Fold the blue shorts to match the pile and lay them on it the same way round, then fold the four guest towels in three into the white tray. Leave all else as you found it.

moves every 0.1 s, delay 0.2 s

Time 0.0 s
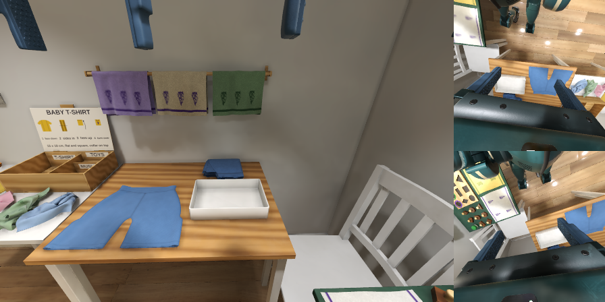C526 R523497286501600500400501509110e577478250 L461497301501600500400501509110e411479257 E506525

hold
E492502
E473506
E443513
E411520
E381527
E357533
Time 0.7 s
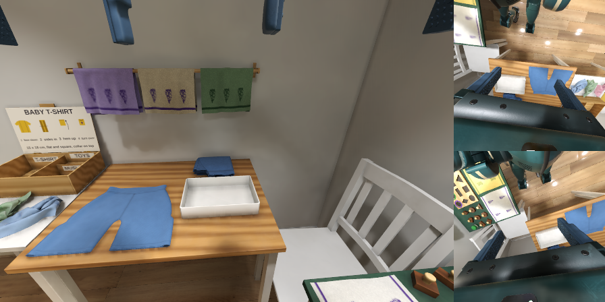C528 R515496289501600500400501496110e573477260 L451496295501600500400501496110e408478245 E498527

E342536
E336538
E339537
E353534
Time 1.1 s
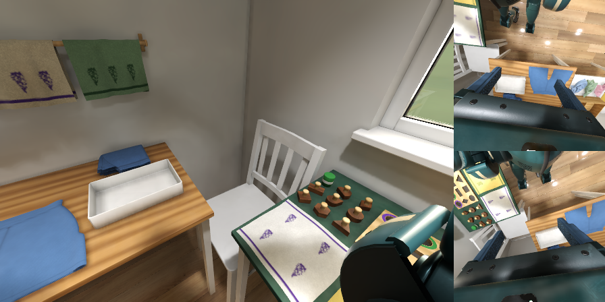C535 R477493290500600500419501441110e542474299 L421493260500600500419501441110e413475194 E464535

E375529
E405522
E440514
hold
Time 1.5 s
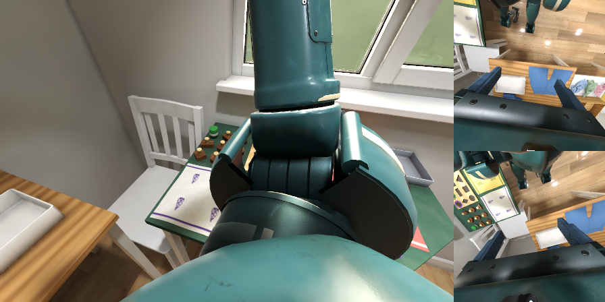C543 R445490269500600501468501405110e493471313 L416490211500600501468501405110e447472153 E429543

hold
hold
hold
hold
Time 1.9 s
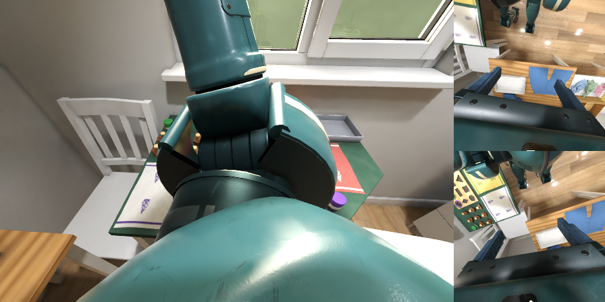C545 R439489261500600501483501401110e480470312 L420489200500600501483501401110e459471147 E420545

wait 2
E507499
E524498
E550496
E578493
E605491
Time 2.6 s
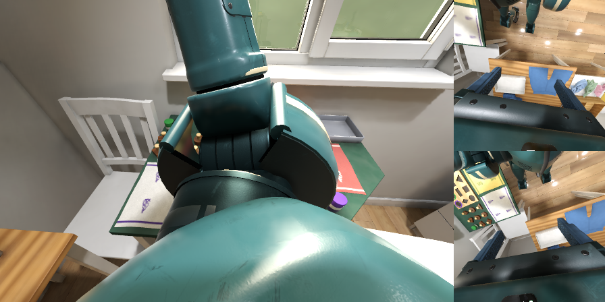C545 R441489263500600501478501402110e484470312 L419489203500600501478501402110e456471149 E423545

E629489
E649488
E665486
E675485
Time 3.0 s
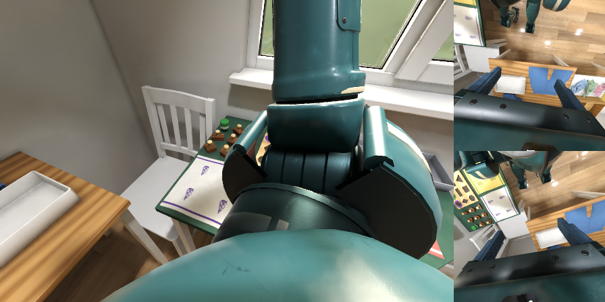C543 R461490283500600500439501421110e521471309 L415490239500600501439501421110e425472173 E448543

E678485
E675485
E667486
E654487
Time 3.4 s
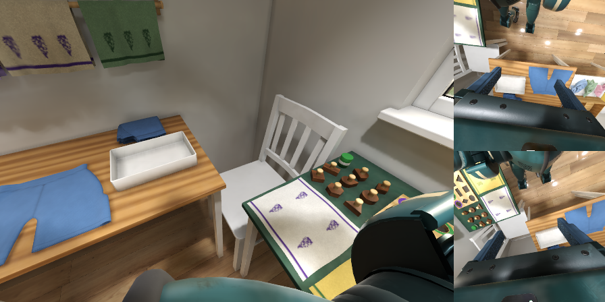C540 R506491292500600500402501482110e568472272 L442492290501600500402501482110e406473234 E490539

E633489
E609491
E581493
E551496
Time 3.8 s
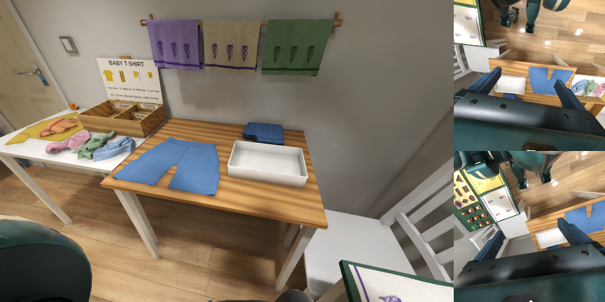C536 R542492273500600500410501544110e580474220 L490493309501600500410501544110e427474286 E527536

hold
hold
hold
hold
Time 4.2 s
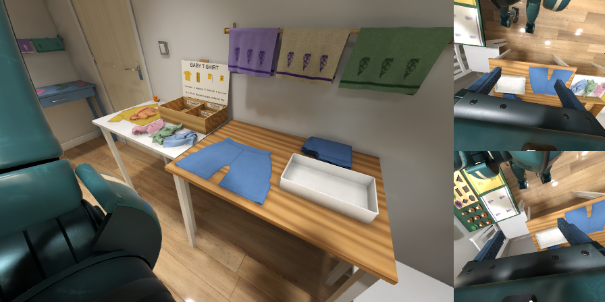C535 R551493262500600500423501564110e576474201 L508493308501600500423501564110e442475300 E540535

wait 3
E512494
E538481
E572464
E601449
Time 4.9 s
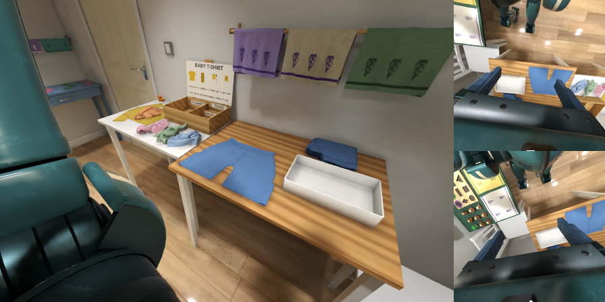C535 R552493260500600500425501566110e575474199 L510493308501600500425501566110e444475302 E541534

E617441
E615443
E595453
E560470
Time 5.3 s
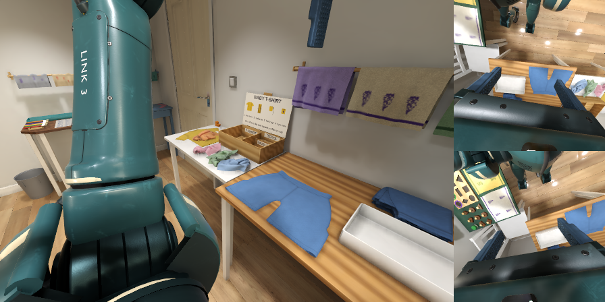C523 R560498234500600500457501590110e557479169 L541498295500600500457501590110e478480315 E564523

hold
hold
hold
hold
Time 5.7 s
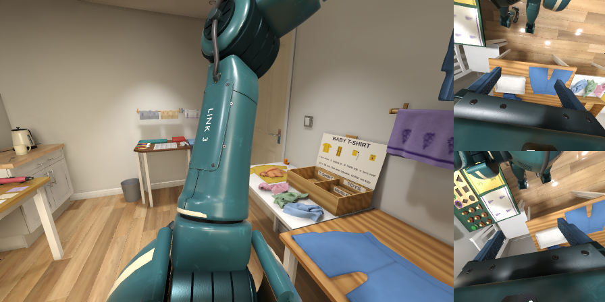C516 R560501217500600500482501598110e540482155 L557501281500600499482501598110e502483317 E580515

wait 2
E498500
E481500
E452500
E421500
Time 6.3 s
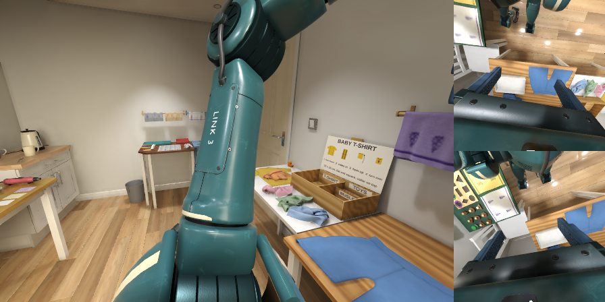C515 R560501218500600500481501598110e541482156 L557501282500600499481501598110e501483317 E579515

E401500
E402500
E425500
hold
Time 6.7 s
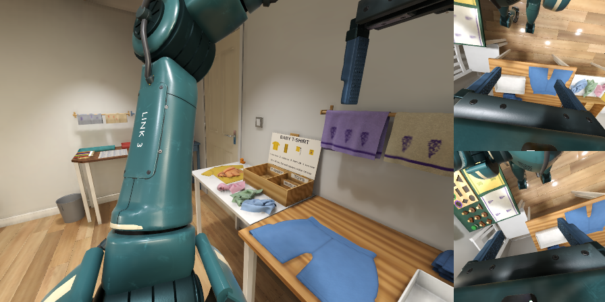C515 R559501241500600500448501585110e563482175 L534501299500600500448501585110e469483313 E559515

hold
hold
hold
hold
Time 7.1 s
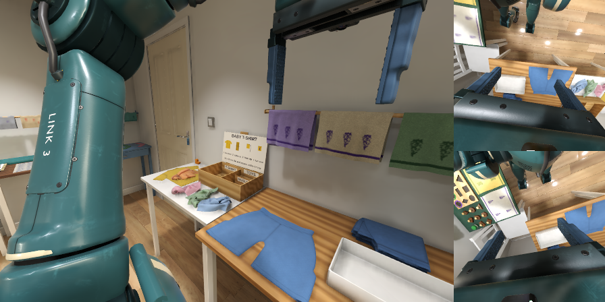C515 R557501250500600500436501577110e570482186 L523501304501600500436501577110e457483308 E550515

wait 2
E492503
E468510
E435521
E403531
E384538
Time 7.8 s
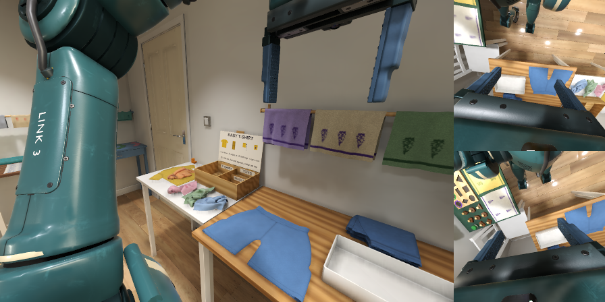C516 R555500254500600500431501572110e572482191 L518501306501600500431501572110e451482305 E546516

E382539
E400533
E433522
hold
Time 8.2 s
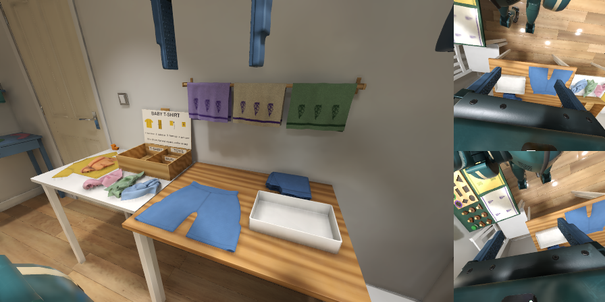C525 R537497277501600500406501534110e580478229 L481497307501600500406501534110e421479277 E520525

hold
hold
hold
hold
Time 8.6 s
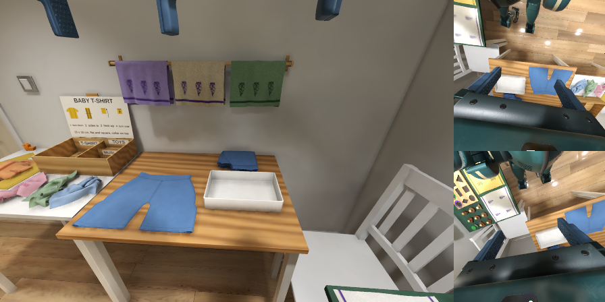C528 R528496284501600500402501517110e579477243 L467496304501600500402501517110e414478264 E510528

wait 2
B504502504
B513507512
B524513523
B534519534
B543524543
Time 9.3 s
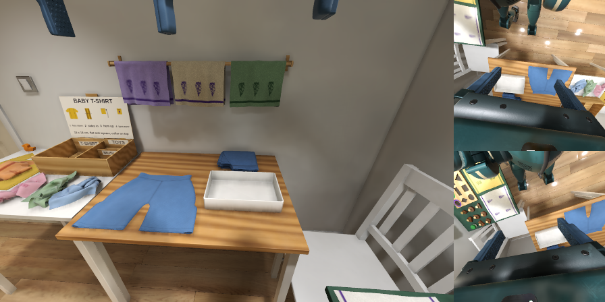C528 R528495284500600500401500517110e578477247 L467496303500600500402500517110e412478265 E510528

B550528549
B554531553
B558534557
B558534558
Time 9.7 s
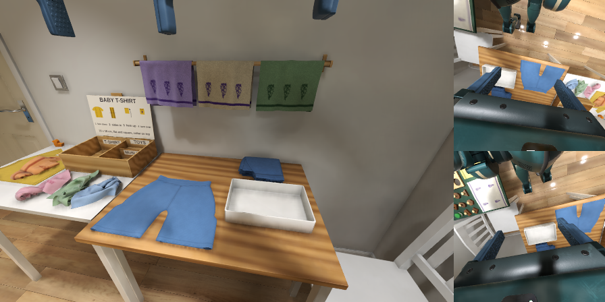C528 R528496284500600500401500517110e577477249 L467496303501600500401500517110e411478266 E510528

B557533557
B553531554
B548528548
B540523541
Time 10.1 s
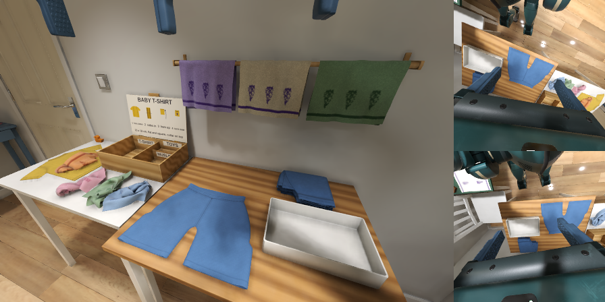C528 R528496284501600500401501517110e577477248 L467496303501600500401501517110e412478265 E510528

B532518532
B521512521
B511506510
hold
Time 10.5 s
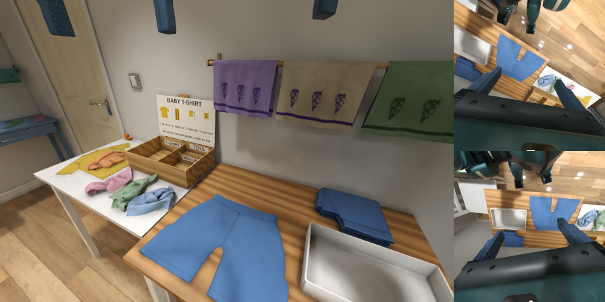C528 R528496284501600500402501517110e578477244 L467496303501600500401501517110e413478264 E510528

hold
hold
hold
hold
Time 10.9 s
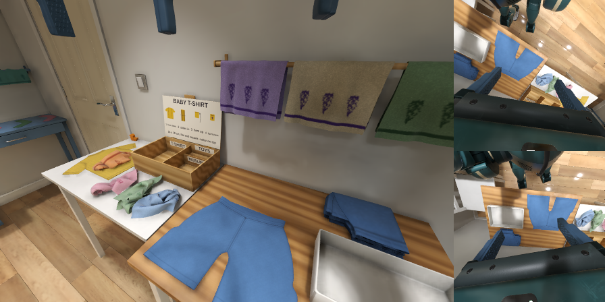C528 R528495284500600500401500517110e579477244 L467496303501600500402501517110e414478264 E510528

hold
hold
E497504
E487522
E472547
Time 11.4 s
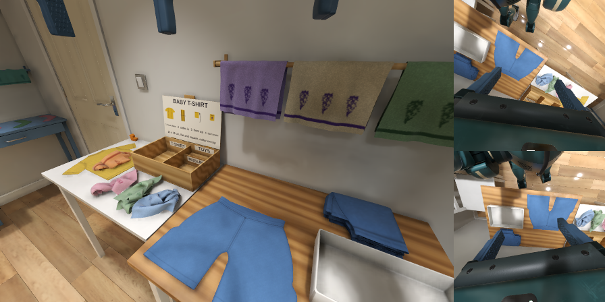C528 R528496284501600500401500517110e579477243 L467496303501600500401501517110e414478264 E510528

E461566
E462564
E475543
hold
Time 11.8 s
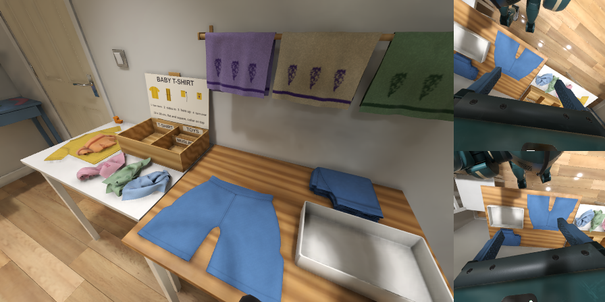C539 R521491288501600500400501506110e576473253 L459492301501600500400501506110e410473255 E504539

hold
hold
hold
hold
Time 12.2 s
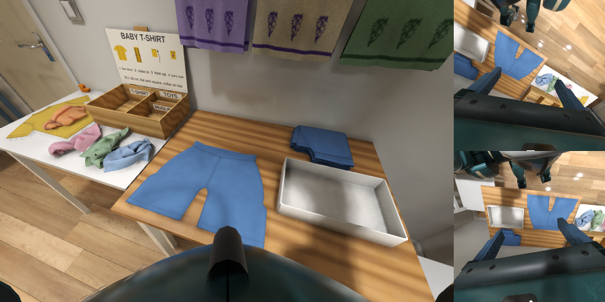C545 R517489290501600500400501500110e575470259 L454489299501600500400501500110e409471251 E500545

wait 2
R499500500
R498501501499502501500
R496503502498503503500
R494504502497505504500
R492505503496506505500
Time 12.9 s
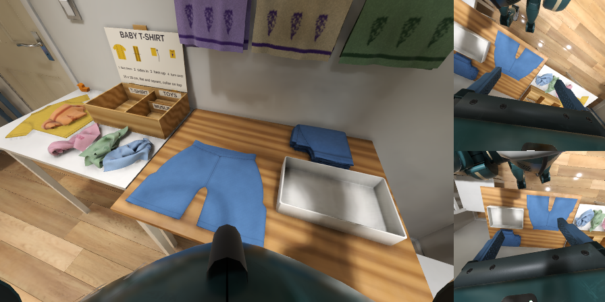C545 R516490291499600499400499502110e575470260 L454489299501600500400501500110e409471251 E500545

R489506503495508506500e502505510
R487507504494509507500e503506512
R485508504493511508500e503506512
R484508504491513509500e504507513
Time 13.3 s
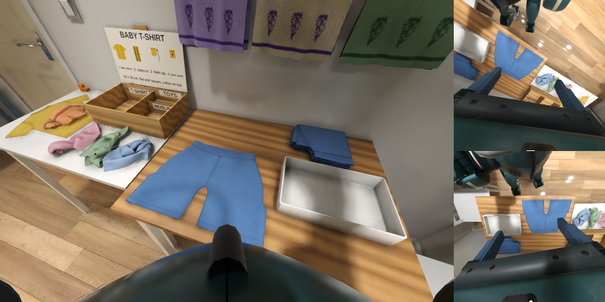C545 R512492292490599493401491513110e575472264 L454489299501600500400501500110e409471251 E500545

R482507504489514510500e504508514
R480507505487516510500e504509515
R479507505484518510500e504511517
R478506505482520510500e505512518
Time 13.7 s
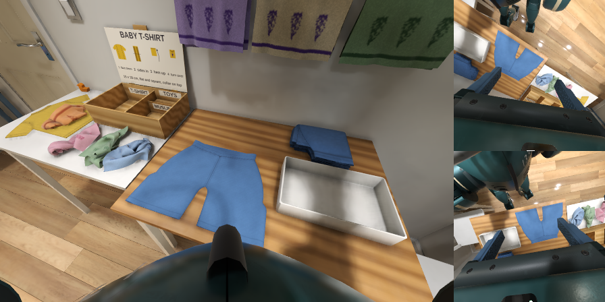C545 R504495294474595481408482535110e577475269 L454489299501600500400501500110e409471251 E500545

R477504506479521510500e505513518
R476502507477522510500e505514518
R476501508474524509500e506517519
R476499510470525508500e506519520
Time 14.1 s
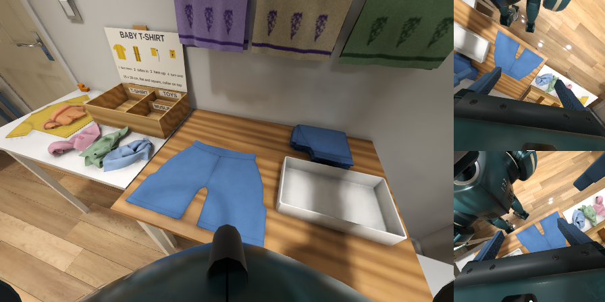C545 R495497296454582466426485566110e578481277 L454489299501600500400501500110e409471251 E500545

R477497512467525507500e506520520
R477495515463525506500e507521520
R479494518460525505500e507522519
R482494523456525504500e507524518
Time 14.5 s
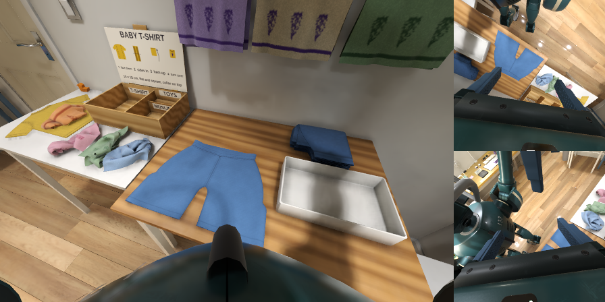C545 R485496301432557454455518588110e580489285 L454489299501600500400501500110e409471251 E500545

R484494528453524503500e507526518
R486495533449523502500e507528518
R489497537446521501500e507529517
R492501542444519501500e507530515
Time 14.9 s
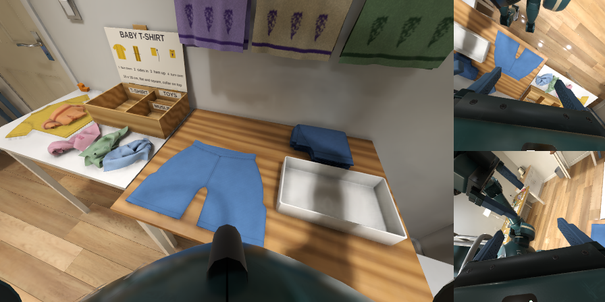C545 R477493312413521455483572567110e583499293 L454489299501600500400501500110e409471251 E500545

R495505547441518501500e507531514
R499511551438516502500e508532512
R502519555436514503500e507533511
R505527556435512504500e507534509
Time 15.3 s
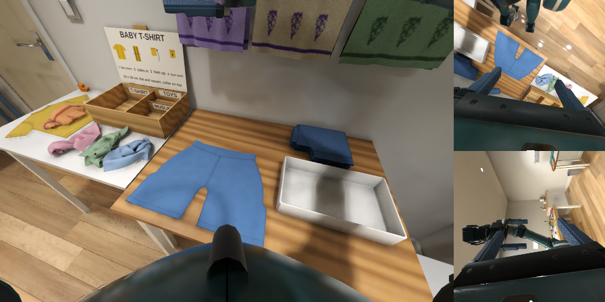C545 R475495331404489475491599492110e586512299 L454489299501600500400501500110e409471251 E500545

R508535556434510505500e507534507
R511543554433509507500e507534505
R514553552433509509500e508536503
R516563549432509510500e508536501
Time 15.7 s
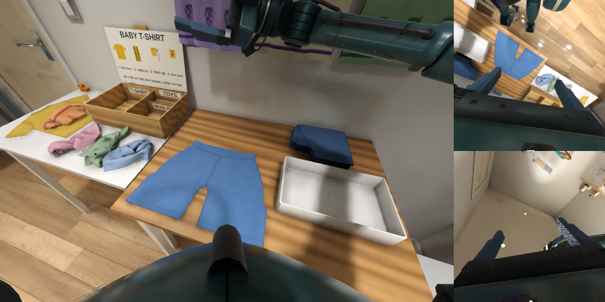C545 R478509355404475509479550416110e588526302 L454489299501600500400501500110e409471251 E500545

R518570543432509512500e508535499
R518577535433510513500e506534498
R518583527433511515500e505532497
R517588521432513515500e502530497
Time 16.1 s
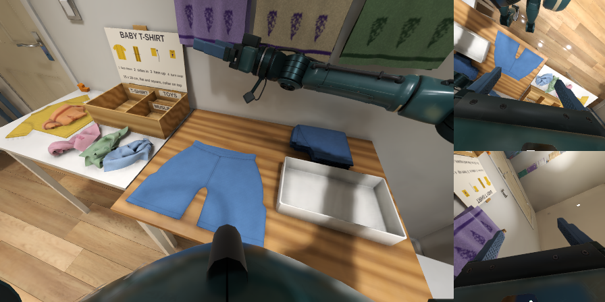C545 R484538373410487543467456417110e591541302 L454490299501600500400501500110e408471251 E500545

R507578516438515511500e493521502
R491552514454513503500e481504510
R480534510468508493500e471491516
R489529508478506485500e476489512
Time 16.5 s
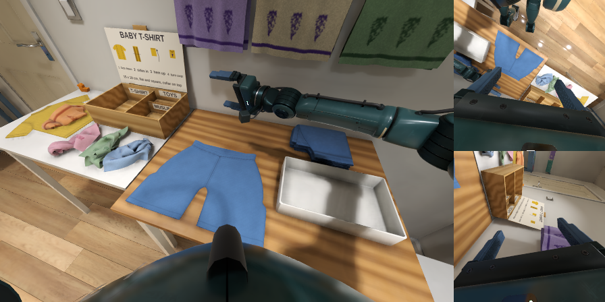C545 R487569381421520558468406488110e589549303 L454490299500600500400500500110e408471251 E500545

R505533506483505479500e482494508
R518535503486504477500e488498505
R521533499487502478500e490498504
R522529495487500479500e489497505
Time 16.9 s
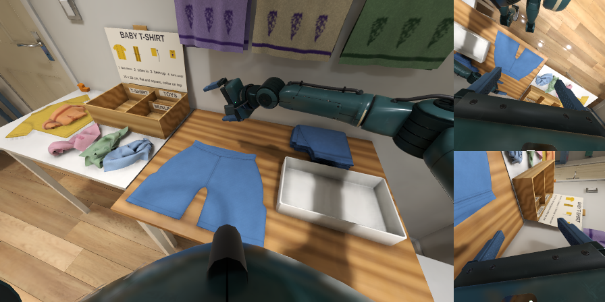C545 R487582384435554553445418516110e580546307 L454490299501600500400501500110e408471251 E500545

R522525491486499480500e491498503
R522522488486499481500e492499502
R521519486486498483500e492499502
R519515484487497485500e490498504
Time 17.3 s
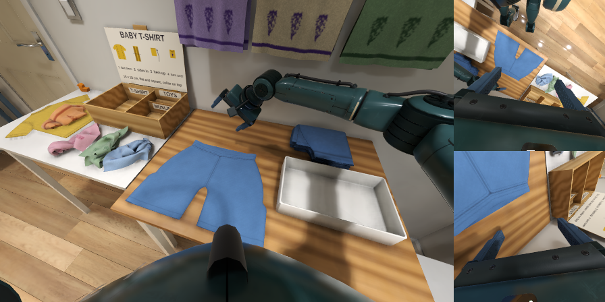C545 R496593381455580540424442529110e577545308 L454489299501600500400501500110e409471251 E500545

R519513482487497486500e492500503
R518510482487497487500e493498502
R516508483488497488500e491499503
R515503484489496490500e492499503
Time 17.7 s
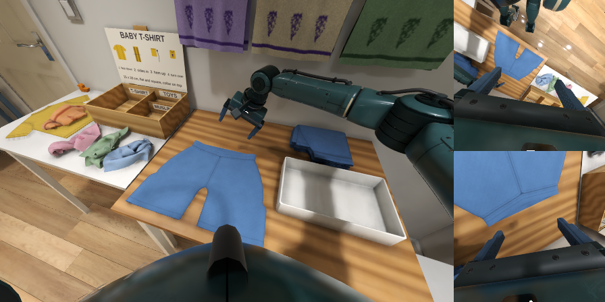C545 R504599374471593522413465534110e574545309 L454490299501600500400501500110e408471251 E500545

R515503485490496491500e494500502
R516502487491497491500e496499501
R517501490493497491500e497499501
R518500493495497491500e499500500
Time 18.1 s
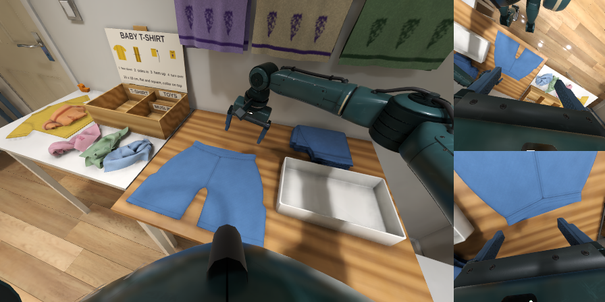C545 R511601368484598507407483533110e572545310 L454490299501600500400501500110e408471251 E500545

R518499496496498492500
R517499497497499493500
R515499499499499494500
R511499499500499495500
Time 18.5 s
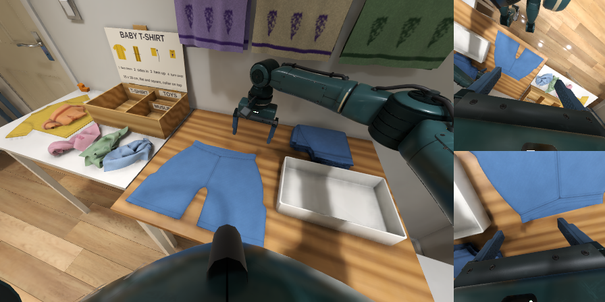C545 R518600365495600500405496531110e571544310 L454489299501600500400501500110e409471251 E500545

R506500500
R502500500
hold
hold
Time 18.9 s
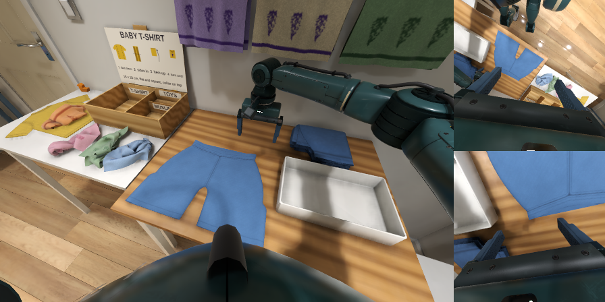C545 R521600365500600501405500530110e572544310 L454490299501600500400501500110e409471251 E500545

hold
L501501501
L504503502500499499500
L508505505500498498500
L512507507500496496500
L516510510500495495500
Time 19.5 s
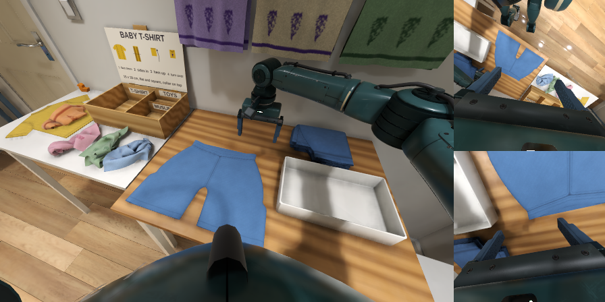C545 R521600365500600501405500531110e572544310 L456491300502600500400502498110e409471251 E500545

L520513511500494494500
L524516512499493493500
L528518514499491491500
L531520515498490489500
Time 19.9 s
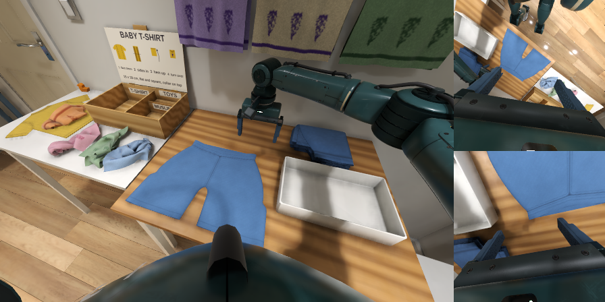C545 R521600365500600501405500530110e572544310 L464496305510599500401510489110e410472255 E500545

L535521515497488488500
L538523514496486487500
L542524513494485486500e502507520
L544525512492483485500e502509522
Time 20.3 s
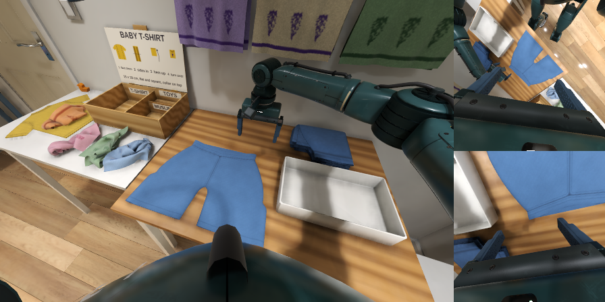C545 R521600365500600501405500530110e572544310 L478505311526596499407525472110e412473261 E500545

L546525511490481484500
L548525510487479483500
L549525509485478482500
L549525508482476482500e503514524
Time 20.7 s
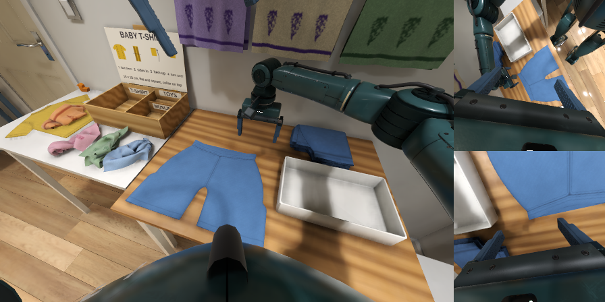C545 R521600365500600501405500530110e572544310 L497515316548588496426538445110e414476270 E500545

L548524507480474481500e503516525
L546522507477473482500e504516524
L544522506474472482500e505517524
L541522507471470482500e505519524
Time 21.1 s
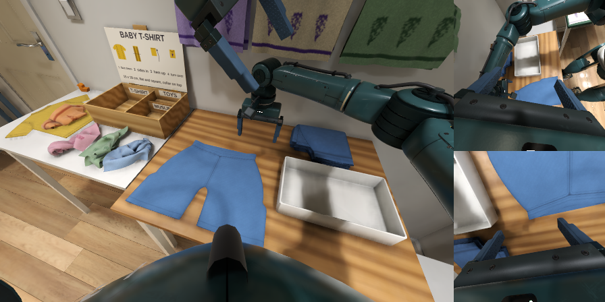C545 R521600365500600501405500530110e572544310 L517525319570571495461532413110e416482280 E500545

L537523507469469482500e505521523
L532523508467469483500e505522523
L527524509465469484500e506523523
L523526509464468484500e506524522
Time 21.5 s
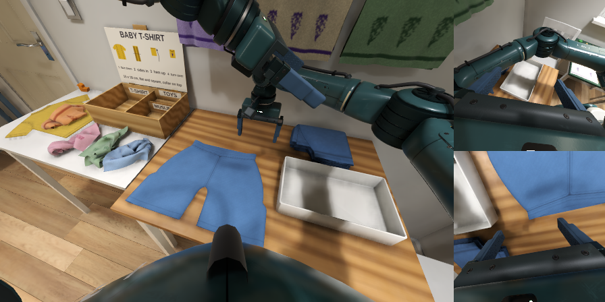C545 R521600365500600501405500530110e572543310 L533535322587550503507493400110e419490290 E500545

L518529509463468484500
L511530509463468485500
L505534508463468486500e507527518
L500536506464467487500e508528517
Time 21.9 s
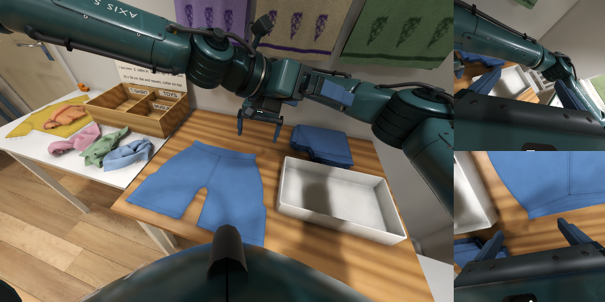C545 R521600365500600501405500530110e572544310 L540547326591536522540440430110e421501299 E500545

L496537506463466486500e508528516
L492538506461465486500e508530515
L490537506458462485500e512530513
L489536506456460484500e513530512
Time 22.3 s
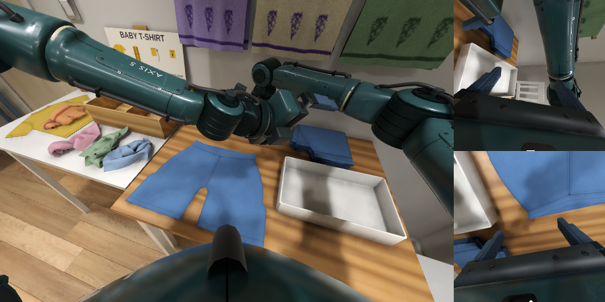C545 R521600365500600501405500530110e572544310 L539562329582536545543410494110e425513305 E500545

L490535505456459485500e516527510
L490535501457459486500e516527509
L490534495459459488500e517525507
L489532489461461490500e516523505
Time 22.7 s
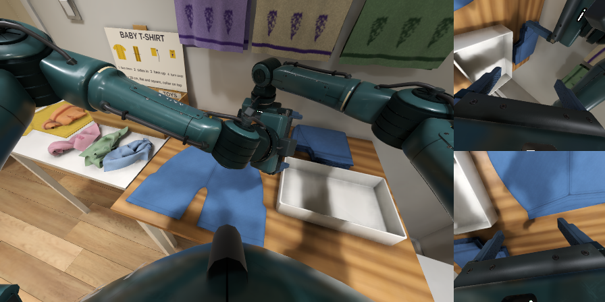C545 R521600365500600501405500530110e572544310 L535578330560554559504425566110e431525310 E500545

L488531482464462492500e514524504
L488528477467464495500e513522503
L488526473469466498500e513521502
L489521471472469500500
